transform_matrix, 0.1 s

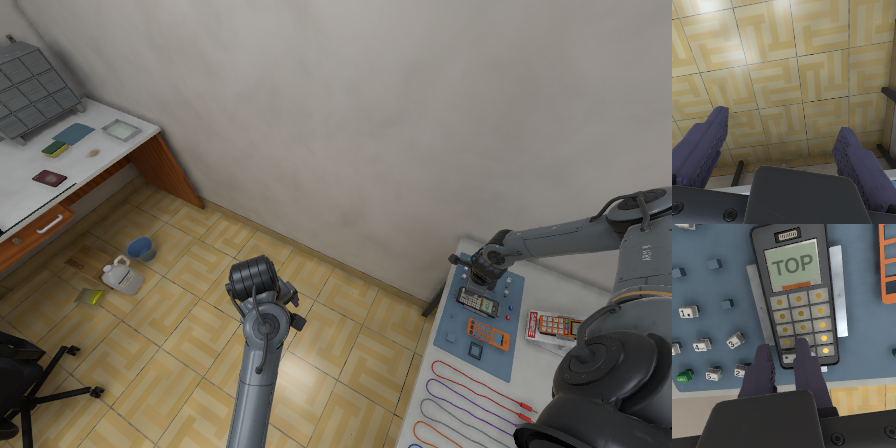R 175 -623 844, -5 -16 -99, -32 94 -14, 20. L 456 -80 1074, 0 0 -100, 0 -100 0, 94. Base. Camera 213 -49 1729, 43 -39 -82, -68 -74 0
right matrix: -0.945 -0.325 -0.048 0.175 -0.313 0.936 -0.162 -0.623 0.097 -0.138 -0.986 0.844; gripper: 0.020
left matrix: 1.000 0.000 0.000 0.456 0.000 -1.000 0.000 -0.080 0.000 0.000 -1.000 1.074; gripper: 0.094
base: 0.000 0.000 0.000

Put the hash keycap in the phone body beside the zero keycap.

right matrix: -0.957 -0.289 -0.030 0.183 -0.284 0.952 -0.110 -0.668 0.061 -0.097 -0.993 0.847
left matrix: 1.000 0.000 0.000 0.456 0.000 -1.000 0.000 -0.081 0.000 0.000 -1.000 1.074
